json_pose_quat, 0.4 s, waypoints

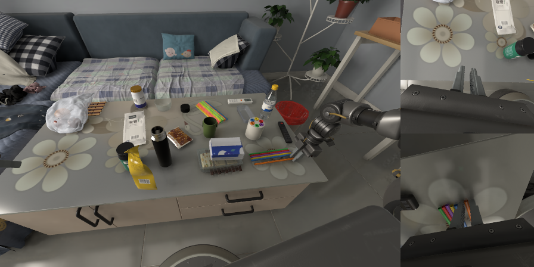R 429 -598 465, 3 21 -98, -99 14 0, 13. L 560 447 685, 47 -18 -87, -35 -94 0, 14. Base. Camera 127 -24 1098, 67 -21 -71, -30 -95 0
{"right": {"position": [0.429, -0.598, 0.465], "rotation": [0.078, -0.651, 0.752, 0.068], "gripper": 0.013}, "left": {"position": [0.560, 0.447, 0.685], "rotation": [0.047, 0.951, -0.171, 0.255], "gripper": 0.014}, "base": [0.000, 0.000, 0.000]}

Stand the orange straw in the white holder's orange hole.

{"right": {"position": [0.429, -0.597, 0.465], "gripper": 0.009}}
